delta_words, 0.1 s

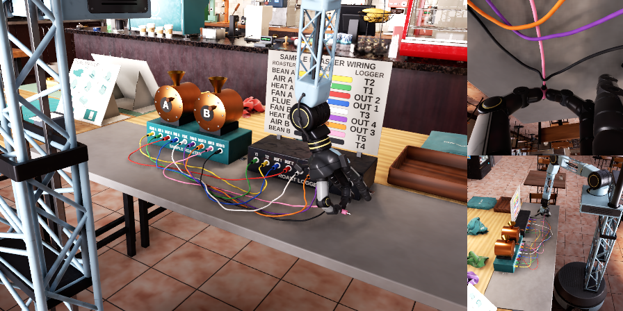R 311 539 1004, 36 91 -21, 67 -9 73, 4, tips 0 -16 159, 30 107 171, 0 11 161, -30 95 176. Base. Camera 586, 1 36 93, 100 -3 0

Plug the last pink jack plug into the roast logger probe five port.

R left 1 up 6 away 2 ccw 3 close 4t500516490i500501499m500475483r500499500 B500500500
